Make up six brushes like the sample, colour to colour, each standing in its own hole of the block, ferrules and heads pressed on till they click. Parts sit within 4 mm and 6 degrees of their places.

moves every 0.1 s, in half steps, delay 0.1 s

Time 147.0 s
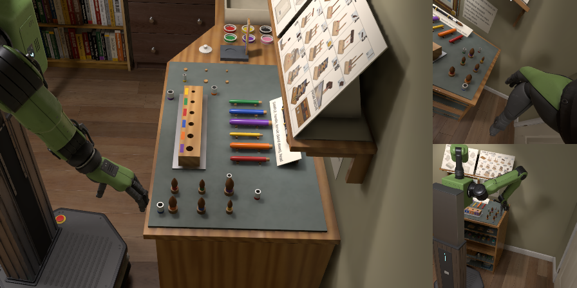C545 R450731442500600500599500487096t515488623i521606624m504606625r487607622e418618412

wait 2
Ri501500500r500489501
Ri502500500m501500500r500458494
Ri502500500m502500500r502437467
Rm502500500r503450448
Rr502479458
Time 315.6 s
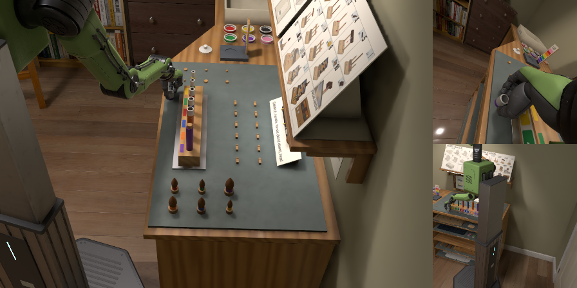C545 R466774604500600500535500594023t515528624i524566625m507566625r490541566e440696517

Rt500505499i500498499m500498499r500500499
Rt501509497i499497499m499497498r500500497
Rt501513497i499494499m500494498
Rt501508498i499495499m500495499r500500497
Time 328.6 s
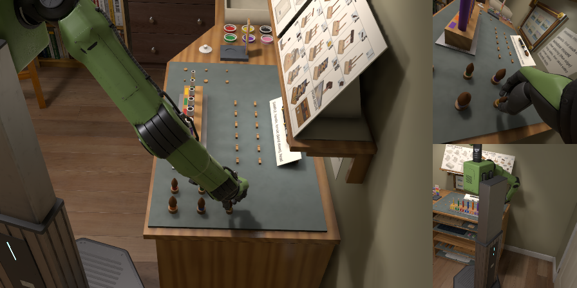C545 R521770471499600499548501588012t515533625i524560625m506560625r490541566e480660429

Rt500505498i499498499m500498499
Rt501509497i499496499m500496498r500500497
hold
Rr500500497
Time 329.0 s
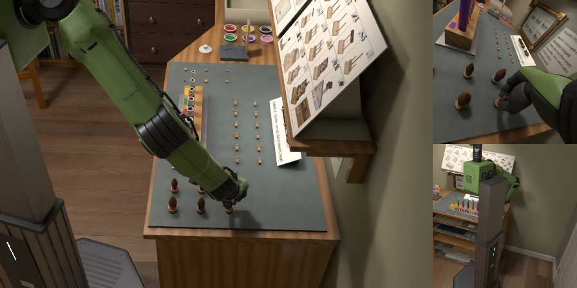C545 R521770471499600499548501588007t515536624i524559625m507559625r490541563e480660429

Ri499496498m499496498r500500497
Ri499495498
Rt500508498r500500497
Rm500496499r500501497
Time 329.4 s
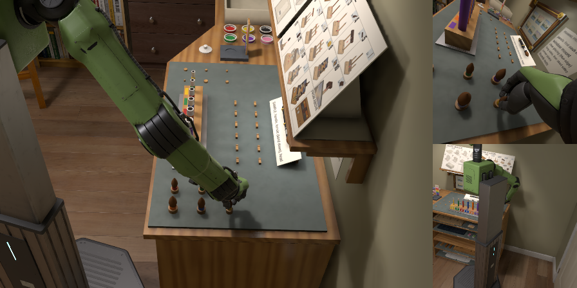C545 R521770471499600499548501588007t515536624i523558625m506558624r490541560e480660429

hold
R498494500500496500500r500501498
R498482500500486500500t501509497m500496498r500501498
R504472504500478500500t501510497i499494498
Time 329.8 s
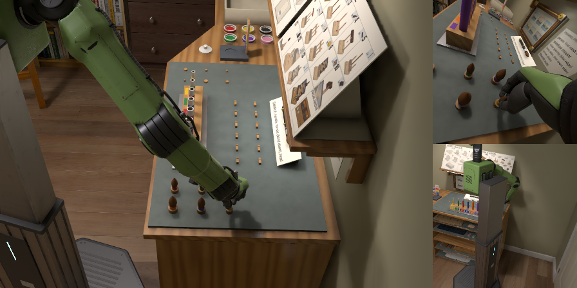C545 R521769471499600499544502590007t515536624i523558625m506558625r490542557e481659429

R511466507500476500500r500501499
R528462525500480498500m500495498
R546458550501488494500
R549460579501496490500
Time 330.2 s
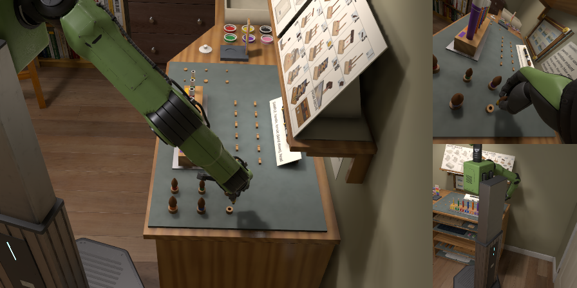C545 R526761476501600499531501595006t515536624i523558625m506558625r490543556e488652432

R533468597503504488500t501511496
R510476607505510488500
R490480608507512489500
R476480608507514487500
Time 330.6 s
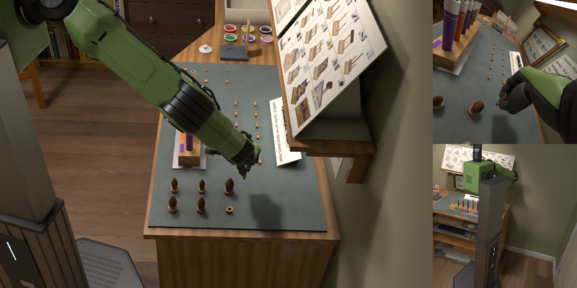C545 R530756498509600501536495593006t515537624i523558625m506558625r490543556e492652438

R466480605507514487500
R458478603509514489500
R454476600509514489500
R454472600509514489500
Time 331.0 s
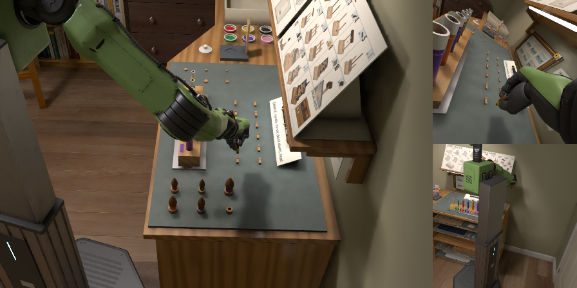C545 R524751517517598505543488589006t515537624i523558625m506558625r490543556e490658439

R453470600509512491500
R453468598507512493500
R453468596505512494500
R453466598504510498500
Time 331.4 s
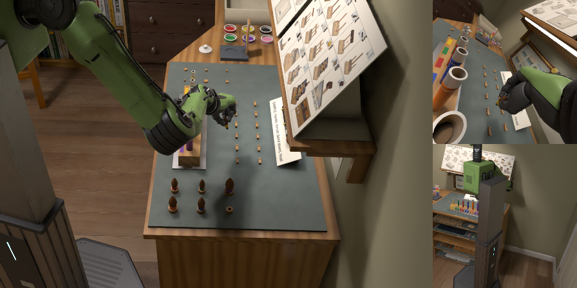C545 R514744540524597508551480584006t515537624i523558625m506558625r490543556e479678447

R455464598504508500500
R457462598502508502500
R457462598499506506500
R457464596499504508500
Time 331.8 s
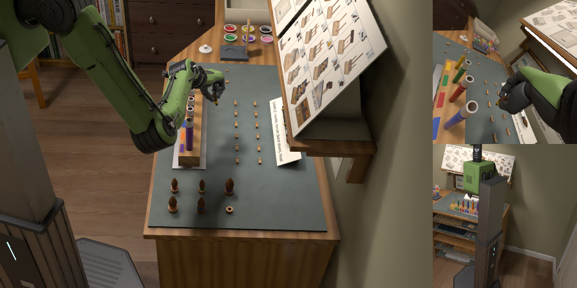C545 R505736561523597508556480580006t515537624i523558625m506558625r490543556e468693464

R457464596497504512500
R457466598497502514500
R456468600497500516500
R457480598497498516500
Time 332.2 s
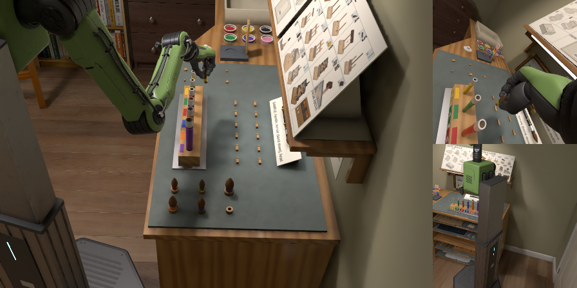C545 R497730579515599506559487580006t515537624i523558625m506558625r490543556e461698482

R455494594496496518500
R463508575497496516500
R476518546
R490522519500498504500
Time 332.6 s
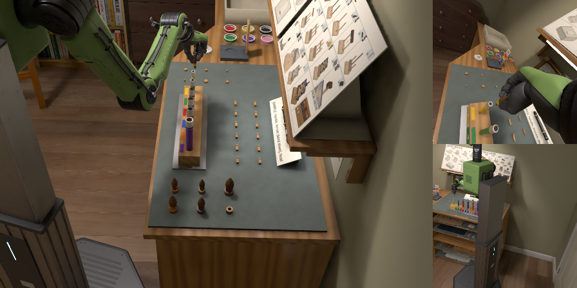C545 R488730598503600503558496581006t515537624i523558625m506558625r490543556e453697506

R498516504
R500508500
R498504500
R498502500t500510497
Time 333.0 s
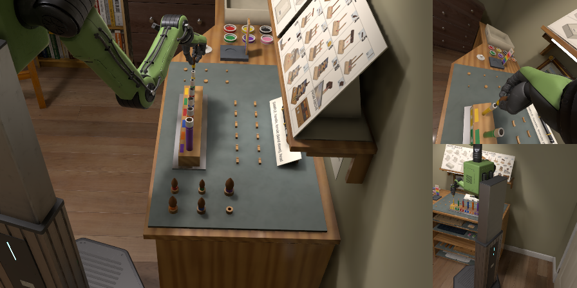C545 R488733598503600503558496582006t515537624i523558625m506558625r490543556e453697507

hold
hold
R500502500500502502500
R500504500500504504500
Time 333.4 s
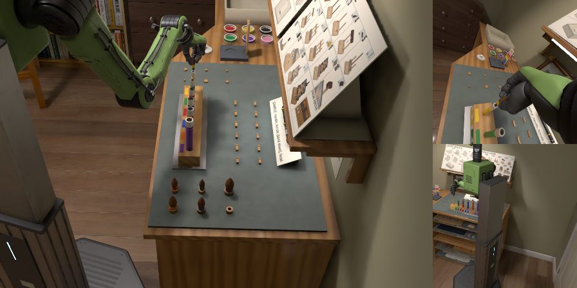C545 R488733598502600503558496581006t515536624i523558625m506558625r490543556e453697507

R500508500
R500510500
R498512500
R498510500
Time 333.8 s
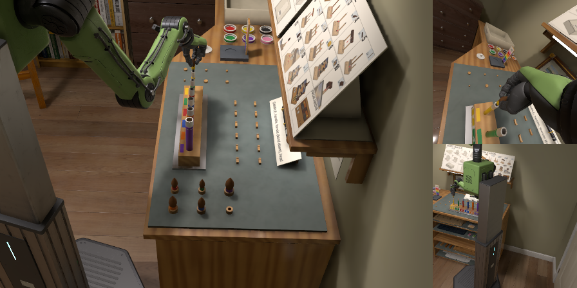C545 R488735598501600503559497580006t515536624i523558625m506558625r490543556e452697507

R500506500
hold
R500504500
hold
Rt501513496i499492498m500494498
R500510498498500502500t502522491i498488495m499490495
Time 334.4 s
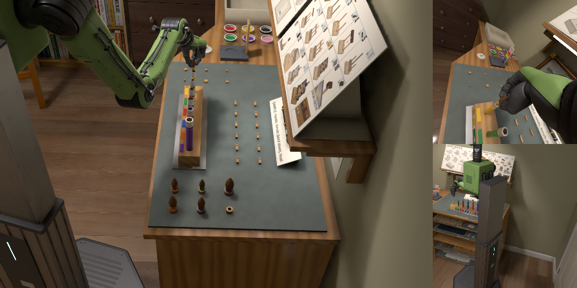C545 R488735598501600503559497581006t515537624i523558625m506557625r490543556e452697507

R498518498496498500500t503525490i498487495m499489495
R494524499494486495500t503525489i497487495m499488495
R492526501493480489500i497487495
R496530496496494498500
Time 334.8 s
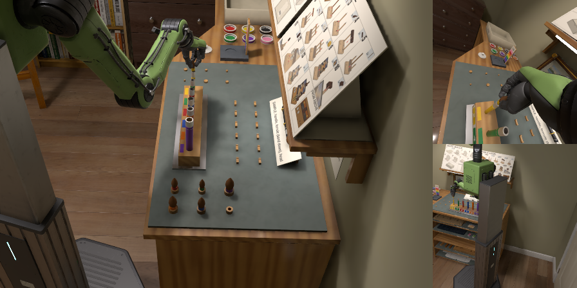C545 R487737599504600501554497584004t514538623i524558625m505556624r490543556e451697507

R505532490501516510500i497486494
R511534487504530518500t504525489i498487495m501488494
R511536489502528518500
R505530494497506506500
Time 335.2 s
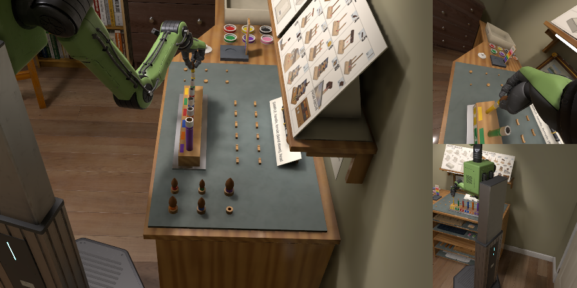C545 R487738598500600504561497579004t514538623i524558625m505557624r490543556e452697506

R494528497491484493500
R488528499487472487500t503524490m499489495
R490528501487472487500
R498528496494492497500
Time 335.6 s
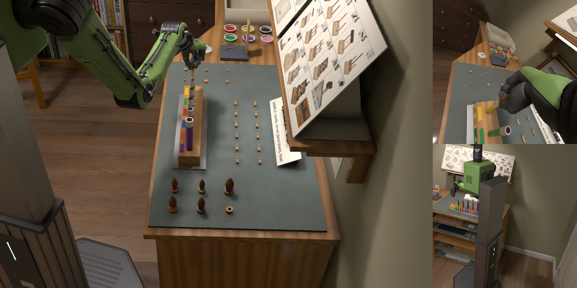C545 R487738598504600502554496584004t516538623i525558625m506557624r490543556e451697507

R505526492499514510500t502523490i496488495
R507516493501518512500
R506506497
R504494498
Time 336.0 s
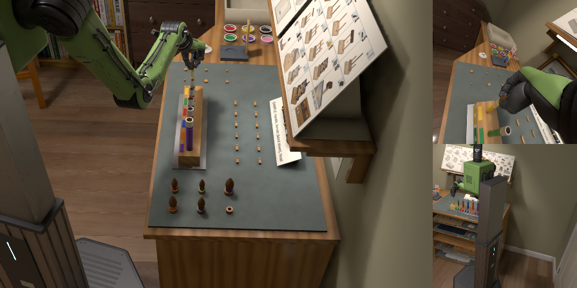C545 R487738598501600503559497581004t515539623i524559625m506557625r490543556e452697507

R502486500498502502500t503524489i497486495m499488494
R502486500
R500490500
hold
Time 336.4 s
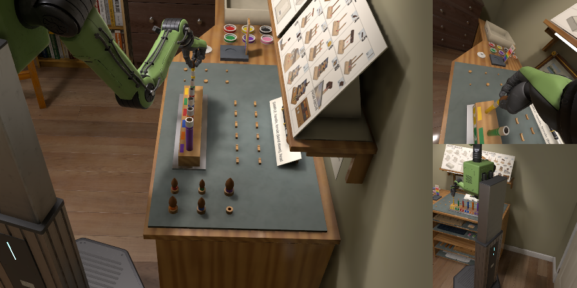C545 R488736598500600502560498580004t515539623i523559625m505556625r490543556e452697507

hold
Rt502523490m501490495
hold
R500500500t502522491i498487495
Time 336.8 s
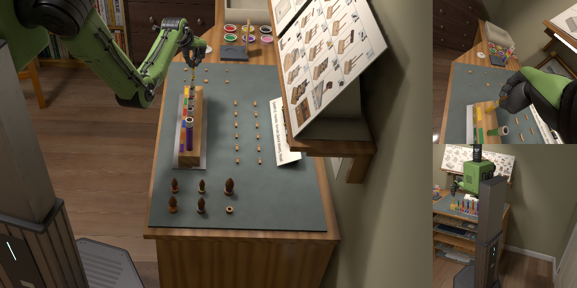C545 R488736598500600502560498580004t515538623i523559625m505556625r490543556e452697507

Rt502521491m500490495
Rt501520492i498488496
Rt501519493m500491496
Rt501518493i498489496m500492496
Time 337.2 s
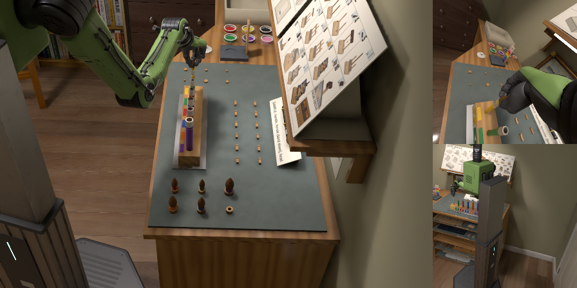C545 R488736598500600502560498580004t515538623i524558625m506556625r490543556e452697507

R500500500t501517493i498490496
Rt500515494i498491497m500493496
R500504500t500508498i499496499m500496499
R500510500t500501500i499500500m500500501
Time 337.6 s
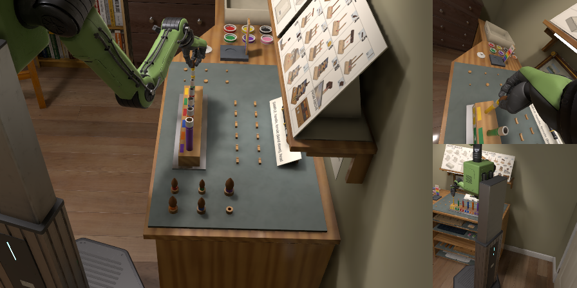C545 R488736598500600502560498580005t515538624i525558625m506557625r490543556e452697507

R500512500t500499500i500501500m500501500
Rt500498500i500503500m500502500
R500486500t500497499i500504499m500504499
R500458498500500498500t500492500i500508500m500509500r500499502
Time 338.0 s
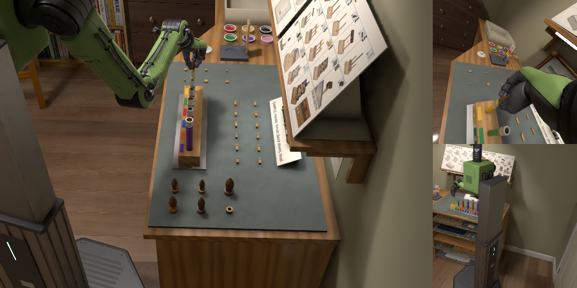C545 R488737598500600502560499580009t515535624i525561626m506559626r490543556e452697507

R514442481501500492500i499506500r500498504
R533450451503500484500t500493500i499504500m500506500r500498506
R543474424506500480500t500496500r500498506
R543498406508500479500r500499505
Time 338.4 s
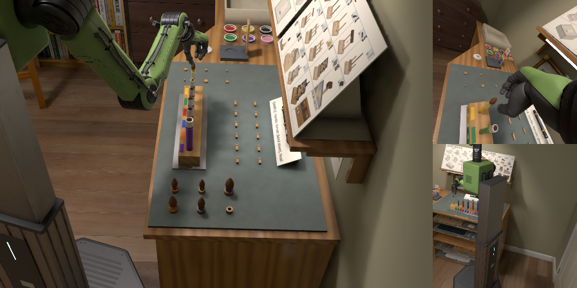C545 R492727592508600504560492580025t515527624i524568625m506568625r490541561e457698498

R538518399508498481500
R532528398506494482500r500500502
R527534402503492486500
R525536402503492490500
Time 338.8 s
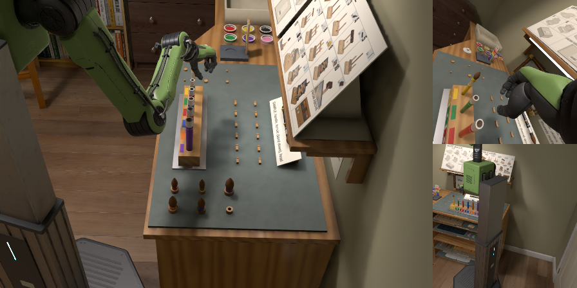C545 R500731571521597509555481581027t515526624i524568625m506568625r490540565e465696471

R525538400503490492500
R525538400502486496500
R525538400500484498500
R525538402498482502500
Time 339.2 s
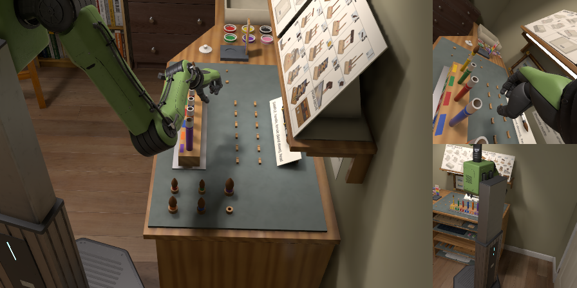C545 R505738552525596512549477584027t515526624i524568625m506568625r490540566e472686453

R521538402493480505500
R515536399491478509500
R507534398489476513500
R500534398487476515500
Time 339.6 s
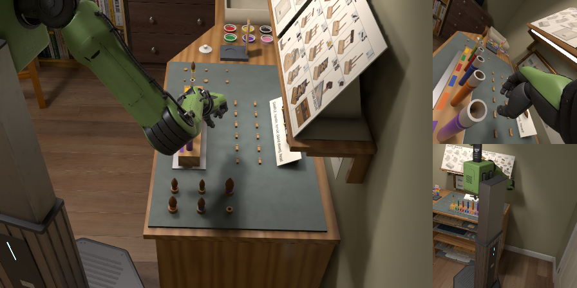C545 R509746529518598511534483592027t515526624i524568625m506568625r490540566e486663438

R492534397487478515500
R485532398487480515500
R481530402487482515500
R475532401489486513500
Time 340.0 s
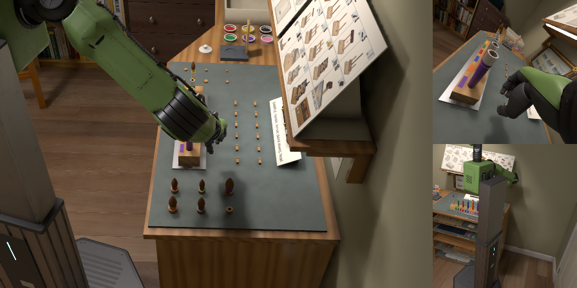C545 R506754507506600504521495598027t515526624i524568625m506568625r490540566e490651434

R476532413493492509500
R478530436497500506500
R484526460500506502500
R488518479500506500500
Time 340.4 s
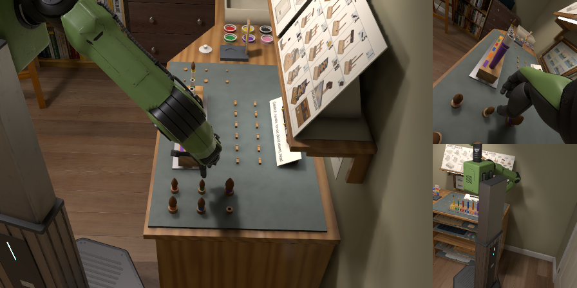C545 R501761491500600501517499599027t515526624i524568625m506568625r490540566e485653429

R495510493500504500500
hold
R500500500
hold
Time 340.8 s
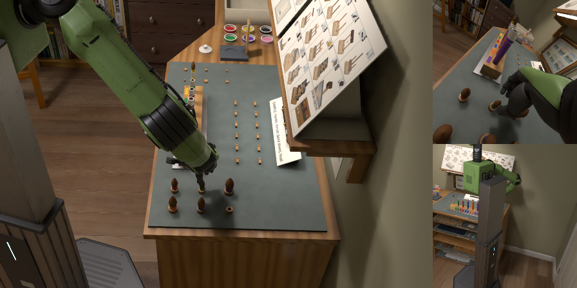C545 R500763490500600501520499598027t515526624i524568625m506568625r490540566e483654428

hold
R500506500498508500500
R500512500498516500500
R498516502498520500500
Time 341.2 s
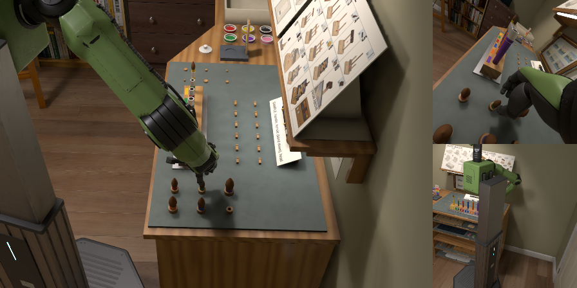C545 R500763489500600500523500597027t515526624i524568625m506568625r490540566e482656427

R500518502498522500500
R500520500498520500500
R500520500500518500500t500502500i500498500m500498500
R498518500500514500500t500503500
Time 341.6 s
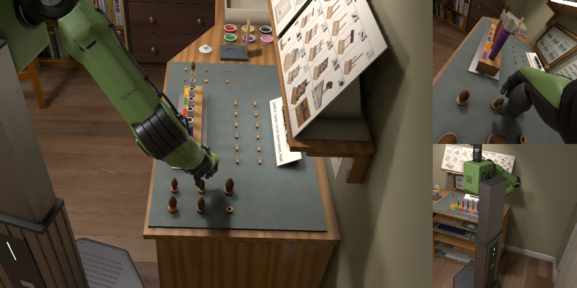C545 R500767490499600499536501593027t515526624i524568625m506568625r490540566e478660426

R498516502500510500500t500502500
R500508502500506500500t500503500i500499500m500498500
Rt500499500i500501500m501500500
R500500500t500504499i500498499m500498499
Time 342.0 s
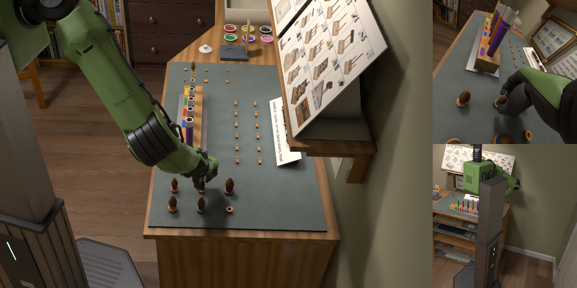C545 R500770490499600499543501590022t515529624i524566625m506566625r490540566e475664426

Rt500503500i500496500m500496500
Rt500508500i500491500
Rt500502501i500494501m500496501
Rt500502500i500496500m500495500
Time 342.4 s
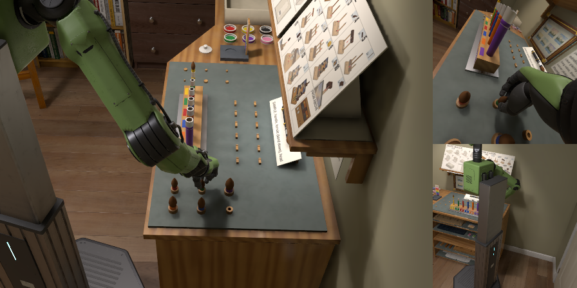C545 R500770490499600499543501590012t515534624i524560626m506562625r490540566e475664426

Rt500499500i500499500m500497500
Rt500504499i499498499m500499499
Rt501509497i499496498m500498498r500501498
Rt501510497r500500497
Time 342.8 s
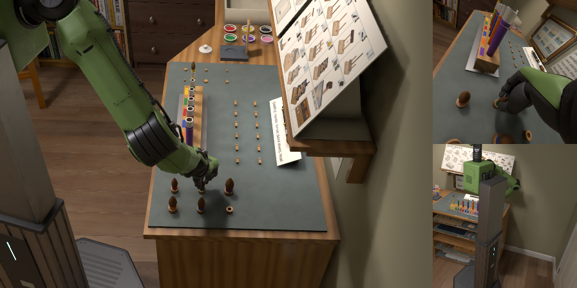C545 R500770490499600499543501590010t515534624i524558625m506560625r490540565e475664426

Rm500497499r500500497
Ri499496499r500500497
Rr500500497
hold
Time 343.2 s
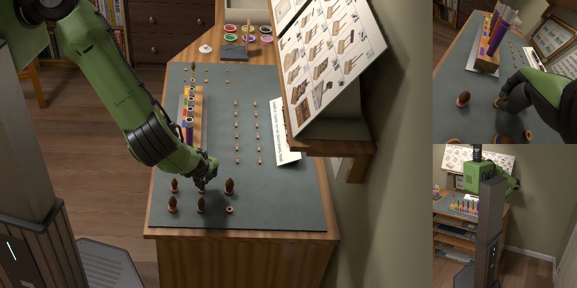C545 R500770490499600499543501590009t515535624i524559625m506560625r490540561e475664426

Ri499495499m500496498r500501497
R500498500500498500500
R500486500500490500500
R502472502500482500500r500501498
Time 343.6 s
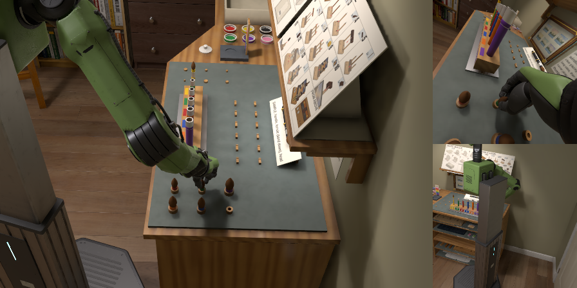C545 R500769490499600499541501591009t515535624i523558626m507560625r490541558e476662426

R506464517500480498500
R511464537502484496500
R520464564505494494500
R528466587507504491500
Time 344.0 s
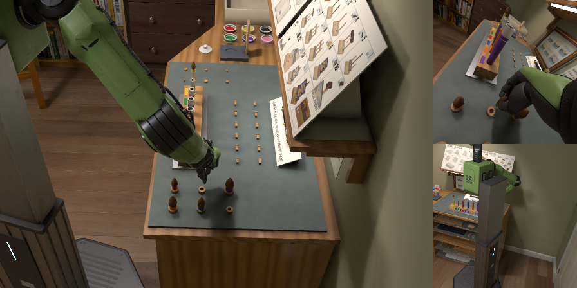C545 R502762497502600501531499595009t515535624i523558626m507560625r490542556e483657429

R529466599509512487500
R527468599511516487500
R525468599511518487500
R521468600511520487500
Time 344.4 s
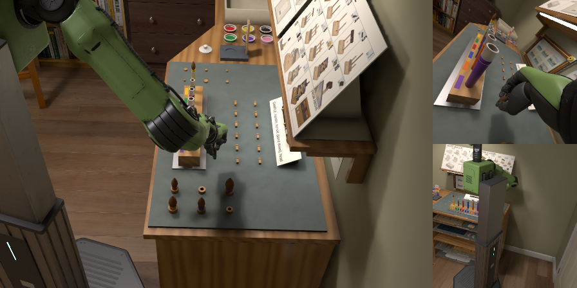C545 R508755515510599506539490592009t515535624i523558626m507560625r490542556e484661434

R515466602511520487500
R504464605509520489500
R490462604507518493500
R478460602504518496500
